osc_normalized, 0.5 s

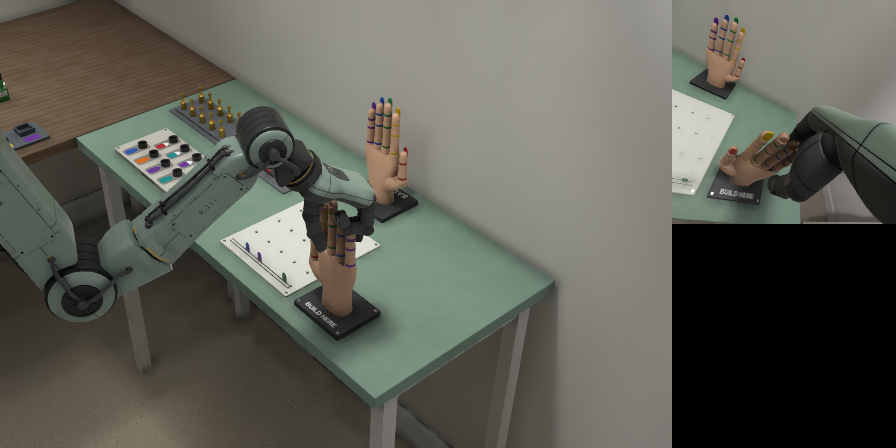R 629 -28 175, 0 0 -100, 100 -1 0, 27, tips 20 24 149, 19 88 150, 8 52 89, -13 49 79. Base. Camera 159 -1067 1066, 32 73 -60, 91 -41 0

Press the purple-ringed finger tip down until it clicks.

[-0.015, -0.002, -0.118, -0.010, 0.006, 0.000, 0.53, 0.000, 0.000, 0.000, 0.000, 0.000, 0.000, -0.001, 0.004, 0.008, 0.000, 0.000, 0.000, 0.000, 0.000, 0.000]
